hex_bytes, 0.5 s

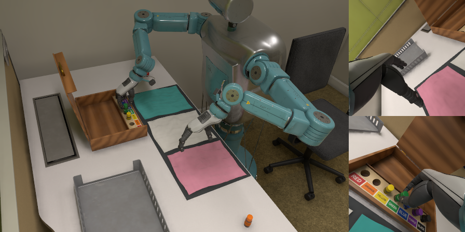R -181 876 1090, 0 100 0, -90 0 -43, 6, tips 15 33 124, 15 62 125, 7 45 62. L 116 754 745, 0 100 0, 91 0 42, 96, tips 15 12 123, 21 -106 124, 4 -106 125. Base. Camera 955, 3 65 76, 100 -5 0

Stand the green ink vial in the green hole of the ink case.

801808880800800800FFF800800800800800800800800800800800800800800800000800800800800800800800800800800800800
